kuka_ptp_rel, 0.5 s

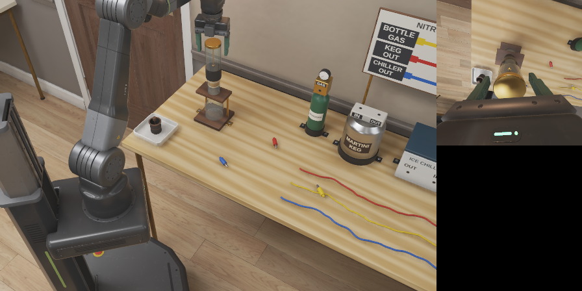R joints -49 37 60 0 83 166, 480 391 321, 0 0 -100, 89 -45 0, 85. Torso joints 441. Base. Camera 223 -890 1184, 14 68 -72, 98 -21 -1

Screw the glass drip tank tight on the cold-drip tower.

PTP_REL {A1 -0.66, A2 -6.91, A3 -2.03, A4 -0.02, A5 8.94, A6 -0.43}
GRIP(105.6)
